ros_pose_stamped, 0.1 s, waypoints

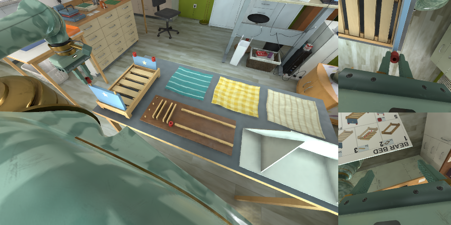R 478 -427 385, -20 -28 -94, 32 -93 20, 110. L 205 563 202, 0 -1 -100, -97 -24 0, 21. Base. Head 37 56. Camera 97 43 545, 44 34 -83, 60 -80 0
right_pose: {position: {x: 0.4781, y: -0.4268, z: 0.3851}, orientation: {x: 0.974, y: 0.148, z: -0.121, w: 0.123}}
right_gripper: {position: 0.1100}
left_pose: {position: {x: 0.2050, y: 0.5633, z: 0.2022}, orientation: {x: 0.787, y: -0.617, z: 0.001, w: 0.003}}
left_gripper: {position: 0.0206}
base: {forward: 0.0000, left: 0.0000, turn_left: 0.000}
head: {pan: 0.649, tilt: 0.981}

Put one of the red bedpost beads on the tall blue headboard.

right_pose: {position: {x: 0.4779, y: -0.4265, z: 0.3855}, orientation: {x: 0.973, y: 0.155, z: -0.122, w: 0.122}}
left_pose: {position: {x: 0.2051, y: 0.5633, z: 0.1997}, orientation: {x: 0.788, y: -0.616, z: 0.001, w: 0.007}}
left_gripper: {position: 0.0005}
base: {forward: -0.0005, left: -0.0005, turn_left: 0.000}
head: {pan: 0.646, tilt: 0.982}
